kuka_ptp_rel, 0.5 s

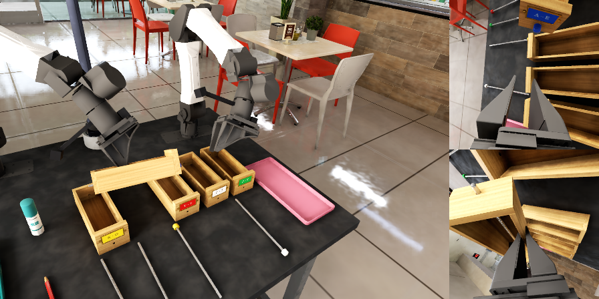R joints 56 1 113 24 100 -44, 339 4 948, 52 44 -73, -83 4 -56, 6. L joints -12 -10 122 42 53 76, 377 230 977, 47 -51 -72, -83 2 -55, 28. Camera 922 -90 1402, -70 45 -56, 49 87 9

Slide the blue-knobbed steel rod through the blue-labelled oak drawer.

R: PTP_REL {A1 0.28, A2 0.44, A3 -0.64, A4 0.16, A5 0.46, A6 1.67}
R: GRIP(0.0)
L: PTP_REL {A1 -1.29, A2 0.38, A3 -0.86, A4 1.31, A5 -0.60, A6 -1.57}
